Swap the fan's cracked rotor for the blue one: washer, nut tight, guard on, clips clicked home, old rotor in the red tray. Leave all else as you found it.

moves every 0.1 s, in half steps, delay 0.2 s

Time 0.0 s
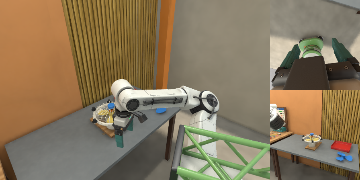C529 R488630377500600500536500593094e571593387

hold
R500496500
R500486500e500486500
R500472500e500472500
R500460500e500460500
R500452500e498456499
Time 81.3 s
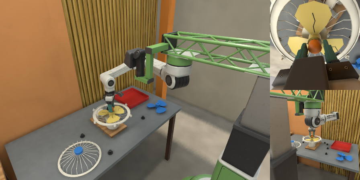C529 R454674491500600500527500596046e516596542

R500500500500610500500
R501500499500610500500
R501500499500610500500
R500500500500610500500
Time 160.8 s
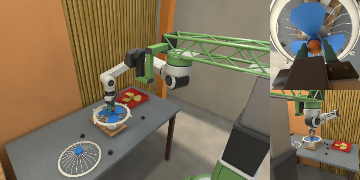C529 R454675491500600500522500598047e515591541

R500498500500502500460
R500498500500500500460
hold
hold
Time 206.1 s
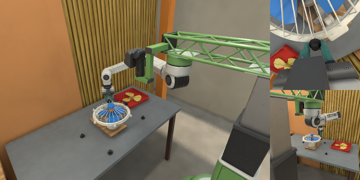C529 R444679527500600500404500473033e521592544

R482502549500506500500
R476548561500506500500
R477576562500506500500
R477592562500506500500
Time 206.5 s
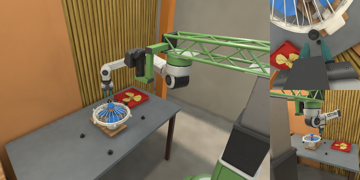C529 R441673534500600500403500476033e519593543

R477594562501506501500
R479596561501506501500
R480596557501506501500
R486592542501506501500
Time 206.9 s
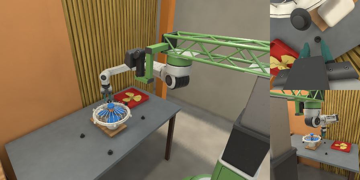C529 R436692547500600500402500480033e513609539

R492580525
R496548510
R497516503
hold
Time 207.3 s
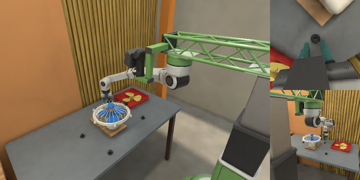C529 R434710555500600499401500484033e507621532

R501500501500502500500
hold
hold
R500514500
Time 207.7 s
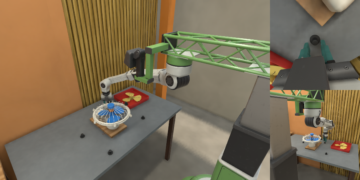C529 R434711555500600500401500485033e507621532

R500528500
R500536500
R500532500
R500520500
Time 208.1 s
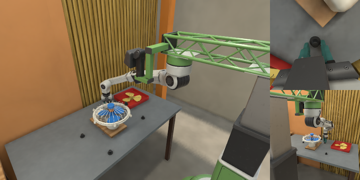C529 R434716555500600500401500485033e505625529

hold
hold
R500498500500500500467
hold
hold
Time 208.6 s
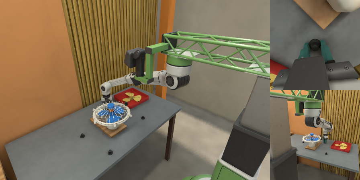C529 R434718556500600500401500485033e504627528

hold
hold
hold
hold
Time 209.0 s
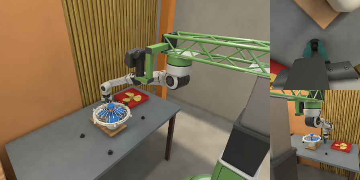C529 R434718556500600500401500485018e504627528

hold
R501470499500494500500
R500440494500486500500
R496424484500476500500
R492426469500468500500
R489428458500466500500
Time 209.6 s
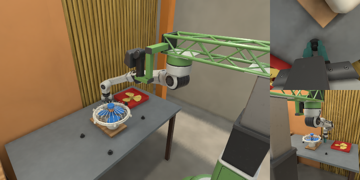C529 R433710555500600500403500478018e507619533

R486432449499466499500
R484436442499464499500
R483440438500464500500
R482444436500464500500
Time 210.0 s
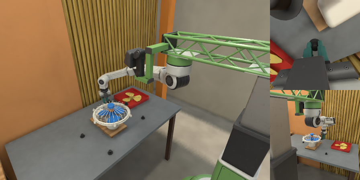C529 R431695545500600500411500454018e508609536

R480448435500464500500
R482450434500466500500
R482450434499466499500
R480448432499464499500
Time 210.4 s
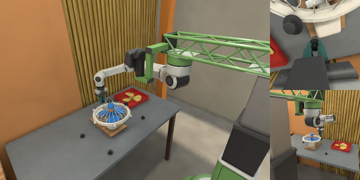C529 R427684532500600500427500432018e506601535

R480450432500464500500
R480450432500464500500
R482452434500466500500
R480452432500466500500
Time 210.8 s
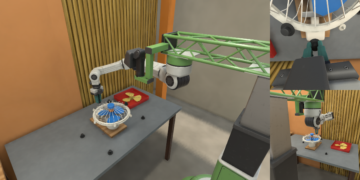C529 R423673517500600500447500415018e501595531

R482460434500466500500
R486492446499474499500
R490526465497482500500
R496550484
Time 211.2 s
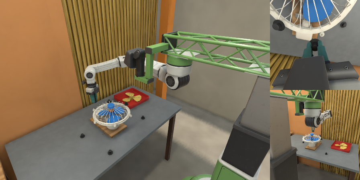C529 R419664503500600500470500405018e496591526

R497552494
R500546500501500501500
R500534500
R501518501
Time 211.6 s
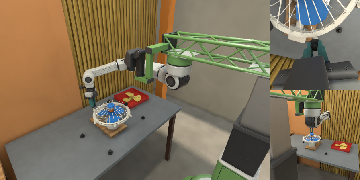C529 R418674500500600499475499403018e494597525

hold
hold
R500508500
R500520500
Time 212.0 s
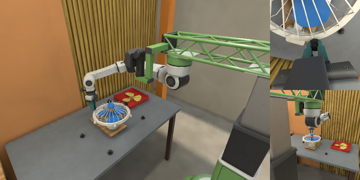C529 R418678500500600500475500403018e494599525

R500524500
R500526503
R500528503
hold
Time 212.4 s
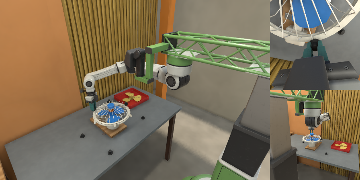C529 R418679500500600500475500403018e494600525

hold
R500512503
R500500503
R500496503
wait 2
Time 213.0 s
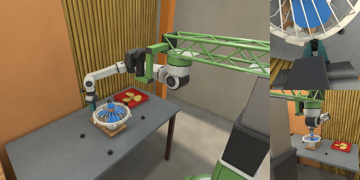C529 R418679500500600500475499403018e494600525

R500500500
hold
hold
hold
R500500500500500500515
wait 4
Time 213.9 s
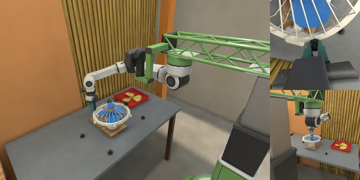C529 R418679500500600500475500403022e494600525

hold
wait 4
R501498499
hold
hold
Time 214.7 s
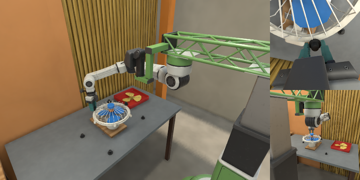C529 R418679500500600500475500403033e494600525

R500500500
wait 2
R500466500
R497434497
R483430475500492500500
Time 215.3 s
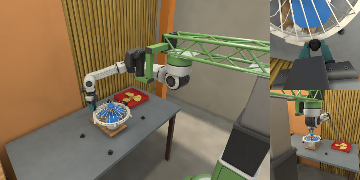C529 R418677500500600500475500403033e494598525

R469456446501484499500
R455496424501480499500
R451532417500482500500
R453560419500482500500
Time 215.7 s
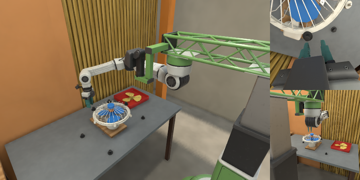C529 R412668490500600500484500401033e488594518

R458572426500480500500
R465586439500480500500
R472596452501480501500
R480604466500480503500
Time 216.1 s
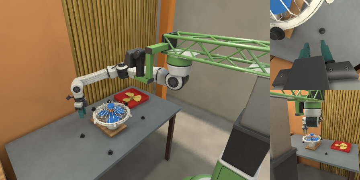C529 R402683474501600500498500400033e478605502

R487606476499482501500
R493598487500484500500
R496582493501486501500
R499548499500492503500
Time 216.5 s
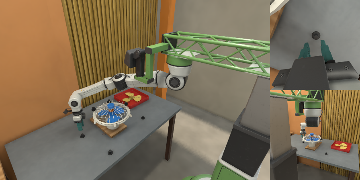C529 R399705469501600500512500401033e475620488

hold
R499500501
hold
hold
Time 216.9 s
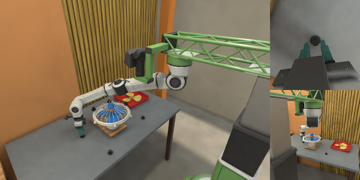C529 R399711469500600500515500401033e475624485

R500512500
R500528500
R499536499
R500532500
